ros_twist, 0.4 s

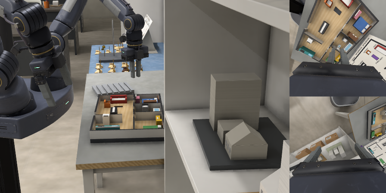R 369 -370 339, 19 21 -96, 0 98 21, 110. L 423 244 216, 0 0 -100, 68 73 0, 16. Base. Camera 888 -1392 709, -24 91 -33, 97 25 -2

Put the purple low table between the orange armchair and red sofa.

right_twist: {linear: {x: 0.000, y: 0.000, z: 0.000}, angular: {x: 0.00, y: 0.00, z: 0.00}}
right_gripper: {position: 0.110}
left_twist: {linear: {x: -0.036, y: 0.187, z: 0.142}, angular: {x: 0.01, y: 0.01, z: 0.76}}
left_gripper: {position: 0.016}
cmd_vel: {linear: {x: 0.000, y: 0.000}, angular: {z: 0.000}}
